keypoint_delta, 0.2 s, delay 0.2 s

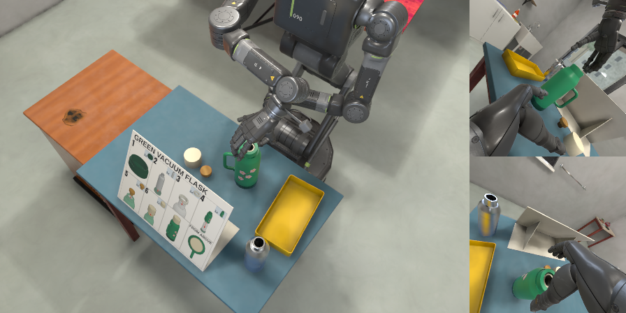R 81 936 588, 0 100 0, -89 0 -46, 96, tips 15 -12 123, 21 105 124, 4 107 125, -12 107 121, -28 104 102. L 74 1098 765, -85 7 -52, -52 0 85, 96, tips 15 12 123, 24 -106 124, 6 -107 125, -10 -40 66, -22 -39 59. Base. Camera 1926, 2 86 51, 100 -2 0

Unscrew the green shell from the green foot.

R488500521504500496504501495t500500500i500500500m500500500r500500500l500500500 Lt500500500i500500500m500500500r500500500l500500500 B500500500
